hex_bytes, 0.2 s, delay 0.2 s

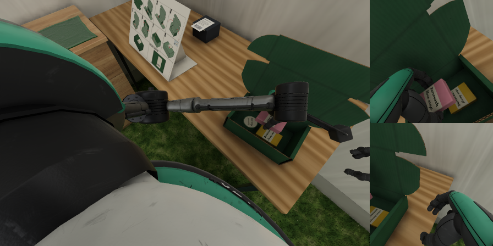R 438 408 75, -36 87 33, 66 -1 75, 45, tips 15 17 124, 24 77 125, 6 77 125, -10 40 66, -21 39 60. L 264 420 221, -1 100 0, -67 0 -75, 50, tips 15 -12 124, 24 -78 125, 7 -77 125, -10 -42 56, -22 -42 51. Base. Head 35 59. Camera 1310, -5 89 45, 100 5 0

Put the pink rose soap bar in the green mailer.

8008008008008008008828008008008008008008008008008008008008008008008057FF804800800800A06800800800800800800800800800800800800800800800800800800800800
